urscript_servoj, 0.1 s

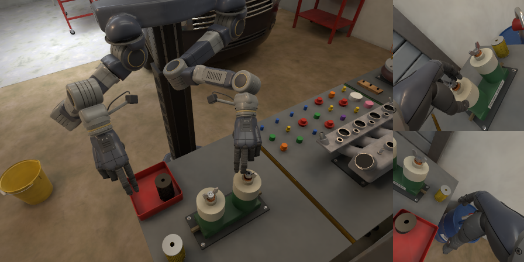R joints 78 65 -57 110 62 -92 15, 451 -372 1088, 0 0 -100, 100 -1 0, 96, tips 15 -12 123, 24 106 124, 6 106 125, -10 40 66, -21 39 59. L joints -72 71 77 94 -31 -70 -54, 551 -60 1044, 21 -14 -97, -81 53 -25, 52, tips 15 -14 124, 24 -80 126, 6 -83 126, -10 -40 66, -22 -39 59. Torso joints 623. Base. Camera 880 -346 1622, -63 29 -72, 47 88 -6
servoj([1.3648, 1.1399, -0.9883, 1.9168, 1.0842, -1.6056, 0.2584]) # right
rq_move(0) # right
set_thumb([0.015, -0.012, 0.123]) # right
set_index([0.024, 0.106, 0.124]) # right
set_middle([0.006, 0.106, 0.125]) # right
set_ring([-0.010, 0.040, 0.066]) # right
set_little([-0.021, 0.039, 0.059]) # right
servoj([-1.2487, 1.2424, 1.3507, 1.6376, -0.5413, -1.2279, -0.9421]) # left
rq_move(117) # left
set_thumb([0.015, -0.014, 0.124]) # left
set_index([0.024, -0.080, 0.126]) # left
set_middle([0.006, -0.083, 0.126]) # left
set_ring([-0.010, -0.040, 0.066]) # left
set_little([-0.022, -0.039, 0.059]) # left
set_torso([0.623])
set_base([0.000, 0.000, 0.0000])

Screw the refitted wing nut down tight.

servoj([1.3645, 1.1385, -0.9902, 1.9190, 1.0817, -1.6050, 0.2601]) # right
set_thumb([0.016, -0.012, 0.123]) # right
set_little([-0.022, 0.039, 0.059]) # right
servoj([-1.2332, 1.2384, 1.3667, 1.6969, -0.5178, -1.2844, -0.9992]) # left
rq_move(123) # left
set_middle([0.006, -0.079, 0.125]) # left
set_little([-0.021, -0.039, 0.059]) # left
set_base([0.000, 0.000, 0.0003])
